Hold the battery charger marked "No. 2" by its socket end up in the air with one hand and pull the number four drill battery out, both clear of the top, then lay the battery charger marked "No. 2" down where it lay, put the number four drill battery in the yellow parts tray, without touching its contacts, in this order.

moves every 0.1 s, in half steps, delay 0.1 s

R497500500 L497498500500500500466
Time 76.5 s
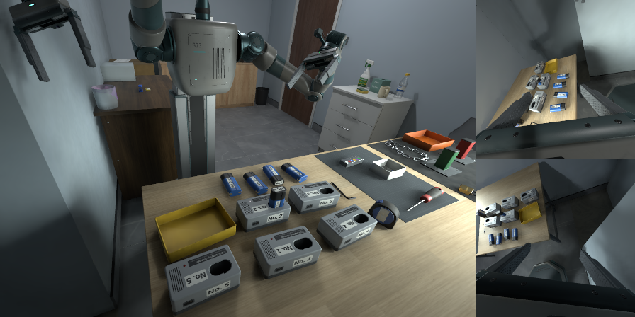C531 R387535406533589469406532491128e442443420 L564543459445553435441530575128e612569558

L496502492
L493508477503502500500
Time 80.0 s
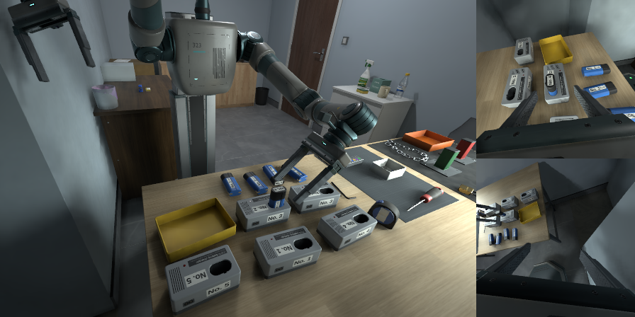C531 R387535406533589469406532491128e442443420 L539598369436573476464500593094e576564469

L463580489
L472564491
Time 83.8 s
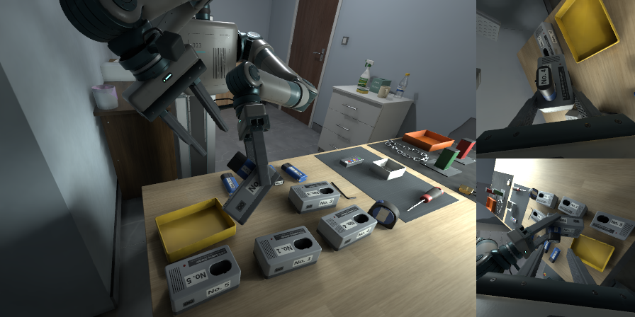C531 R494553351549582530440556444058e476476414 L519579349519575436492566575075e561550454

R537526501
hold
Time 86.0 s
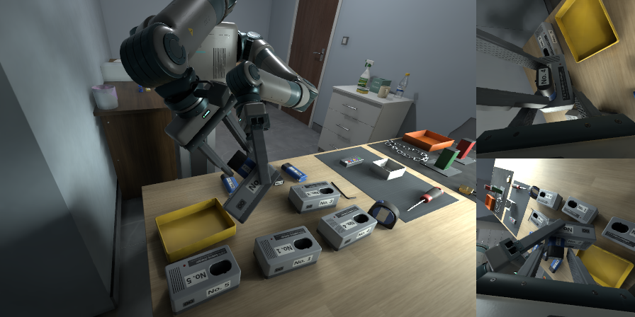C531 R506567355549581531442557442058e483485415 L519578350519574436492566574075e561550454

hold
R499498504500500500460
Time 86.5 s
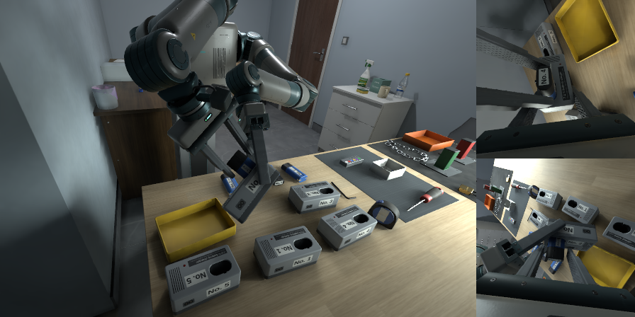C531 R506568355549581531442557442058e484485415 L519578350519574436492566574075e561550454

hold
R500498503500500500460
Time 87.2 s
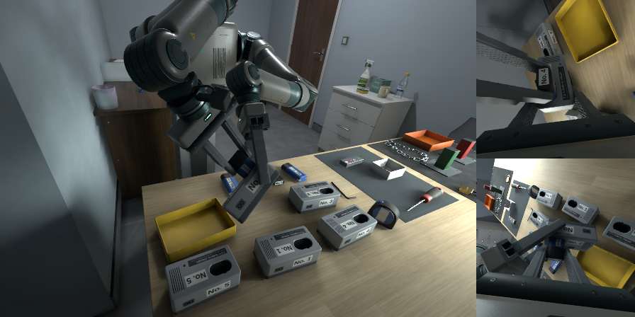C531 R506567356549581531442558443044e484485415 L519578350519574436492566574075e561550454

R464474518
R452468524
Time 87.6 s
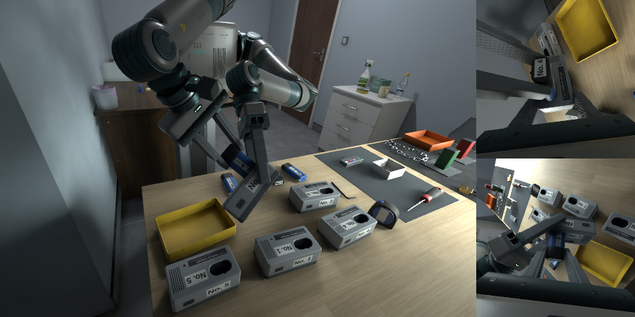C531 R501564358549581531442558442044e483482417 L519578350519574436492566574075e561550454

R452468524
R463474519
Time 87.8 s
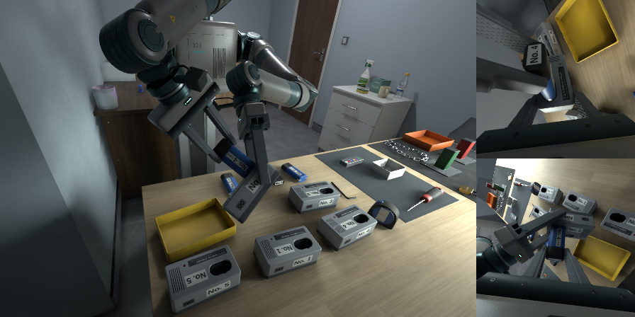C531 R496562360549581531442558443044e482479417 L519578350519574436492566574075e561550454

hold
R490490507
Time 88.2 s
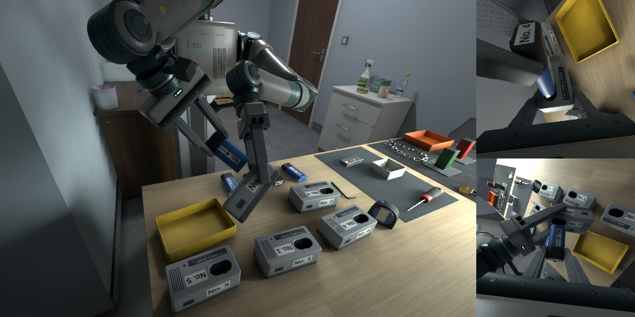C531 R493560361549581532442558443044e481476418 L519578350519574436492566574075e561550454

hold
R492496497497496498500 L504496508502500507500
R486498489491492496500 L510498513505502514500
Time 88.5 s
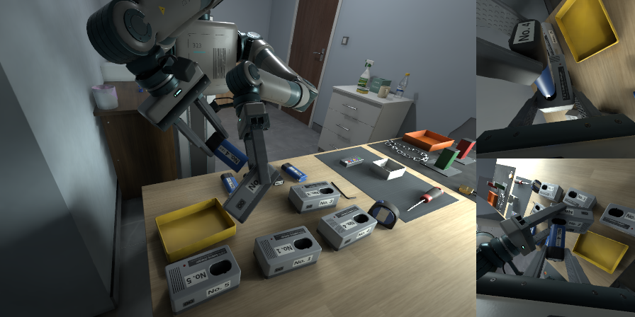C531 R493559361549581532442558443044e481476418 L519578350519574436492566574075e561550454

R474504478484484491500 L522502524511502526500
R467512470480478487500 L529506532515504534500
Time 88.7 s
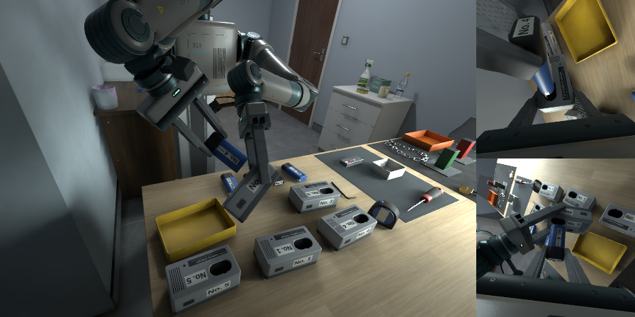C531 R492559360549581531443557441044e481476418 L519578350517576437490565575075e562550454

R461522465474474485500 L535510537519504542500
R461532465472474484500 L535512539519504545500
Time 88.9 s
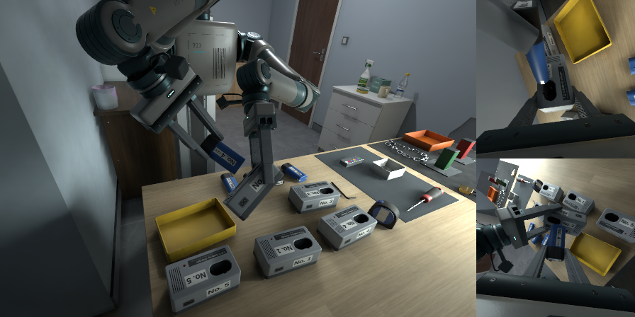C531 R489560358550581530448556435044e479477416 L521579352510579440485561578075e565551456

R463540469472472484500 L535518539520502546500e537530533
R466546472472472484500 L533522540520502546500e530536533
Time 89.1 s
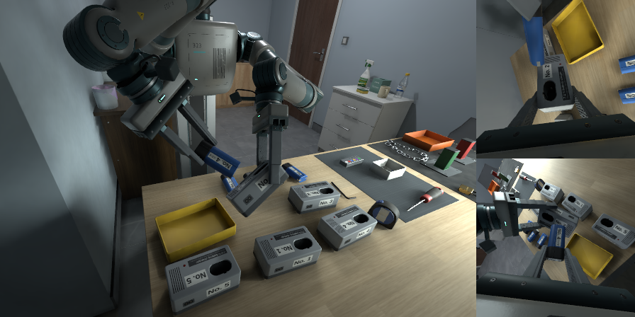C531 R486563355551581528456553427044e476478413 L524581355499583445480554582075e569553459

R471550475472472484500 L529526537522504547500
R471554478471472483500 L526532535521504549500
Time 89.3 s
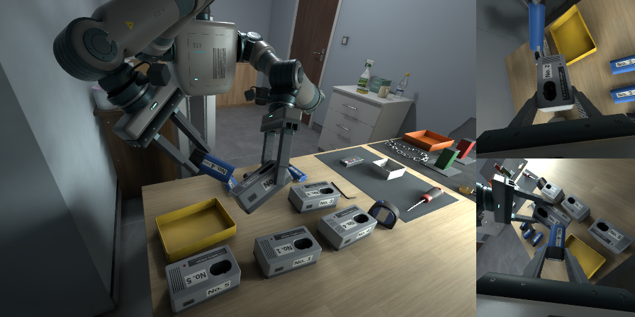C531 R483567353553581526464549420044e474479410 L527583358488586450474546585075e572555462

R475556483471472483500 L521536531521504549500
R478558486471472483500 L517542528519502547500
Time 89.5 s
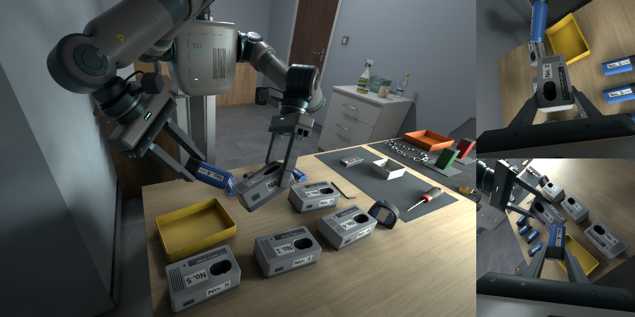C531 R481571350554580524473544414044e472481408 L529585361476586456470537588075e574558465

R483560489472472484500e487550470 L512544524520502546500
R486560489472472484500e495560474 L505548519520504546500
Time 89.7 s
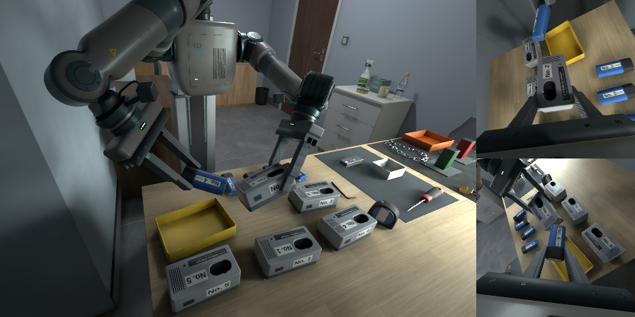C531 R479576349557580522482538409044e471484405 L531589363465585461466527590075e575561467

R489562492472472484500e495564474 L502552517520504546500
R490562493472472484500 L499560514520504546500
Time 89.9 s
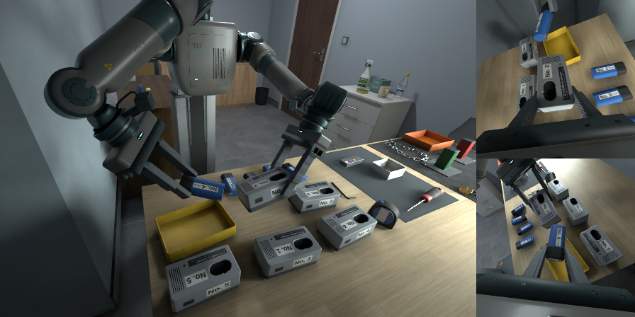C531 R478581348558579520491531405044e470488403 L532593364454582467464517592075e575563468

R491564496472472484500 L500576513515502534500
R492562497472472484500e490560477 L500590510
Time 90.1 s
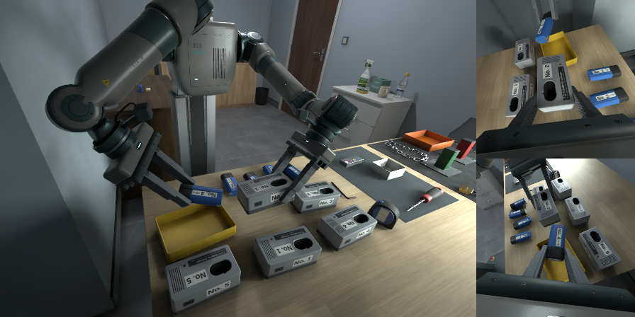C531 R478586347560578519499524403044e470492402 L531598365443577472464507593075e573565467

R494562498472472484500e497572480 L500586507
R497560500472472484500e496570482 L501570506500500503500
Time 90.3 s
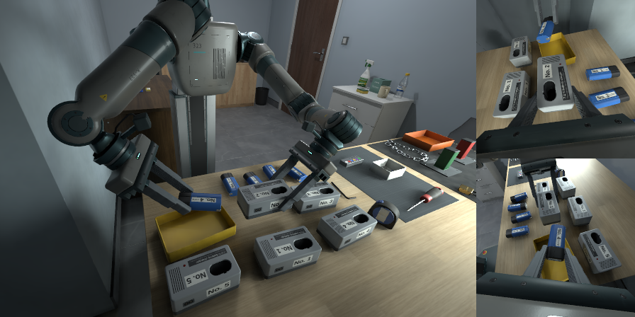C531 R477592346562576518508516402044e469496400 L532605366437574475464501593075e571567467

R499550502478478486500e492558484 L500544503
R500538503483484489500 L499524504
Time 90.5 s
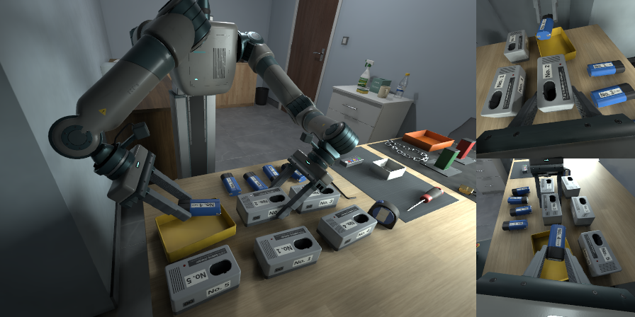C531 R477597346564575517516508402044e469501399 L531612366437573475464501593075e570570468

R500520503489490494500 L499508504
hold
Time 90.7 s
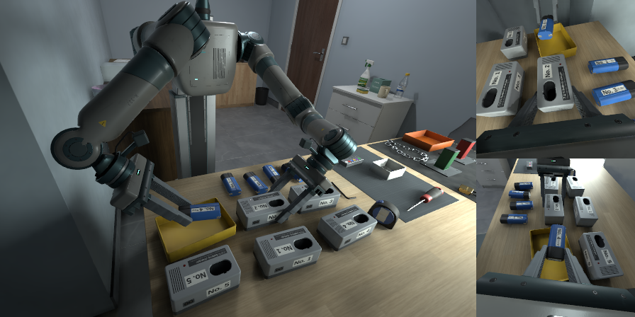C531 R477601346566574516522502402044e468505398 L532615366437573476464500593075e569571468

hold
hold
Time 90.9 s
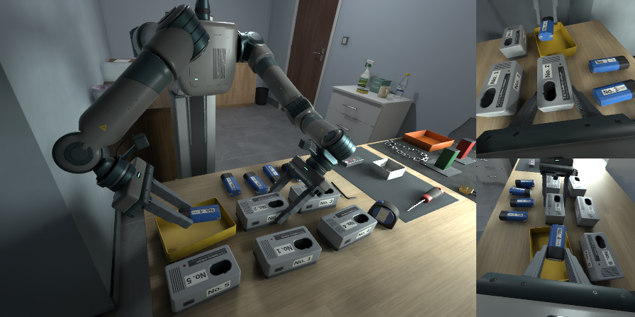C531 R477602346566573516524500403044e468506397 L531615366437574476464500593075e569571468

L500496503
hold
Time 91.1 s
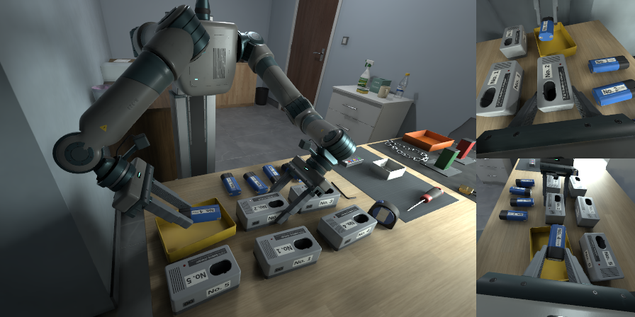C531 R477602346566574516524500403044e468506397 L531615366437573476464500593075e569571468

L499498502500500500519
hold
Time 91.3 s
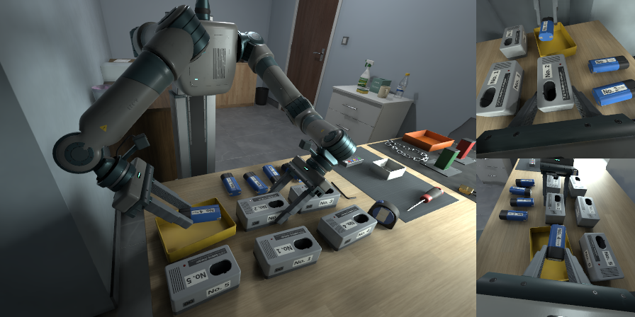C531 R477602346566574516524500403044e468506397 L531615366436573476464500593077e569571468

R500496503500500497500
hold
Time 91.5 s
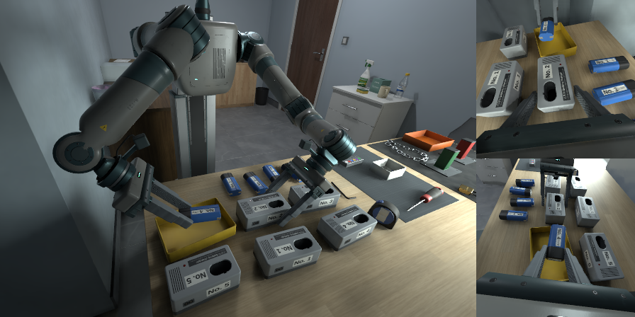C531 R477602346566574516524500403044e468506397 L531615366436573476464500593094e569571468

R499500502 L500496503
R499512502 L502490504
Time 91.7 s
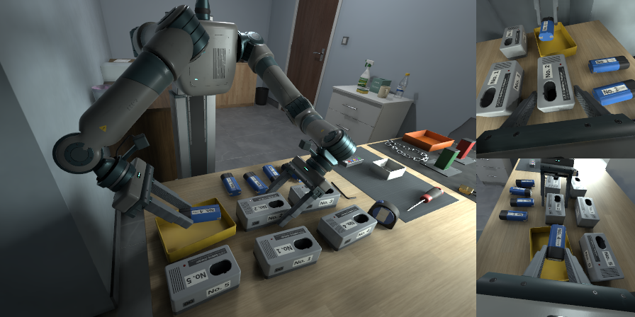C531 R477602346566573516524499403044e468506397 L531616366437573476464500593094e569571468

R499528502 L505478506
R500548503e504562495 L513452510
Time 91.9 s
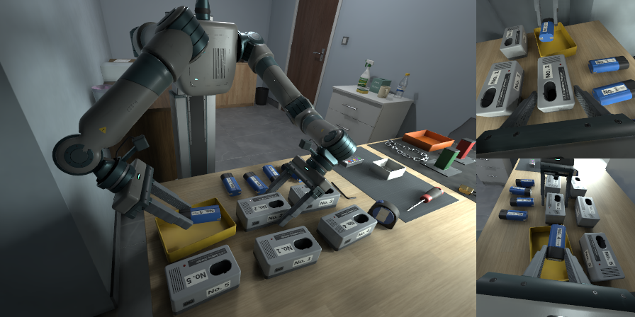C531 R477604346566573516524499403044e468507397 L532615366437573476464500593094e569571468

R500560503501500498500e502578494 L523424513
R501558506 L538398516
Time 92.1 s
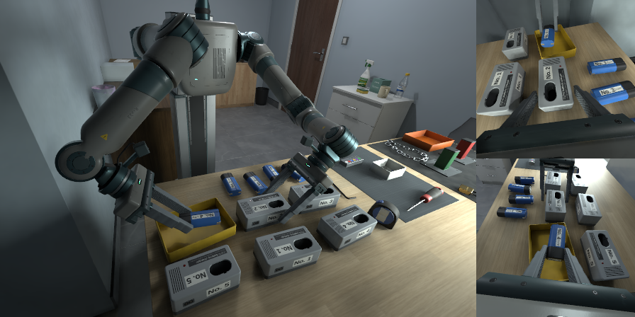C531 R477608346566573516524500403044e468510397 L533611367437573475464500593094e570570468

R501548506 L549382522
R500530503 L559378528e543450503
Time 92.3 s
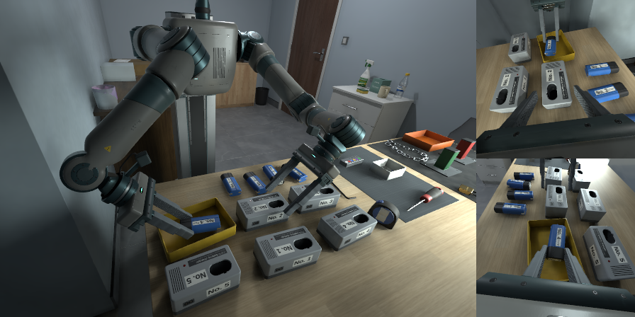C531 R477613346567573517524500403044e468516396 L536603368437573475464500593094e573567469

R499518502 L567384531
L562406527
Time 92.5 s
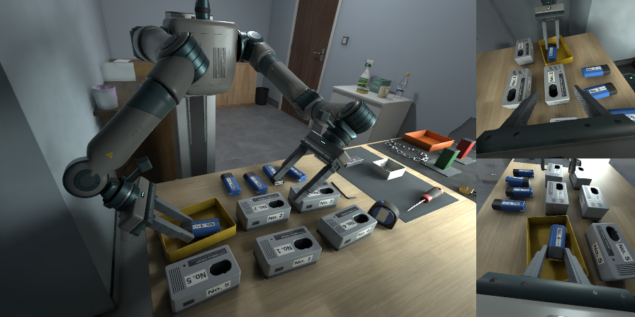C531 R477616346567573517524500403044e468519396 L540594370437573475464500593094e577563470

R499502502 L549430522
L529458515
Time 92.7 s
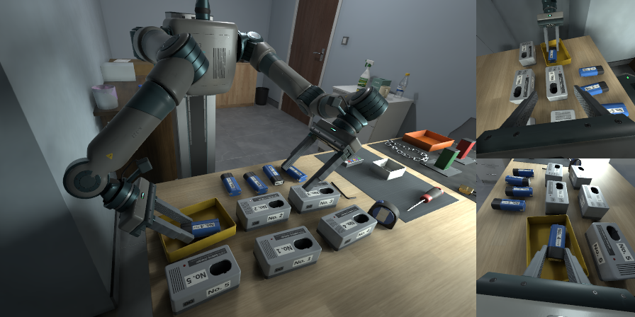C531 R477616346567572517524500403044e468519396 L546586372437573475464500593094e580560470

hold
hold
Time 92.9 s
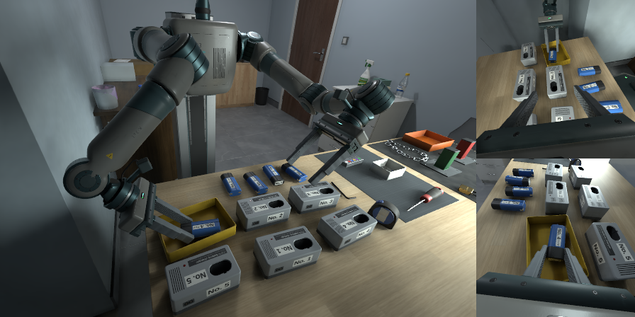C531 R477616346567572517524500403044e468520396 L548583373437573475464500593094e582558471

hold
hold
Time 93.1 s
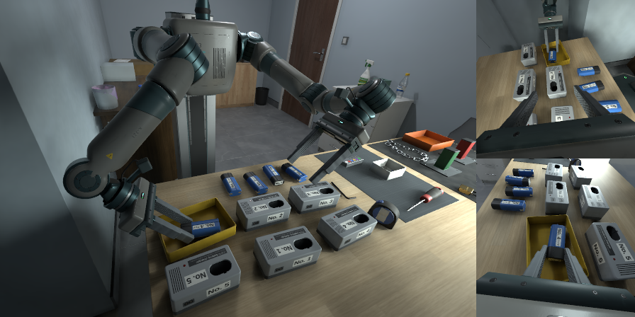C531 R477616346567572517524500403044e468520396 L548583373437573476464500593094e583557471

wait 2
L500498500
L498500499
hold
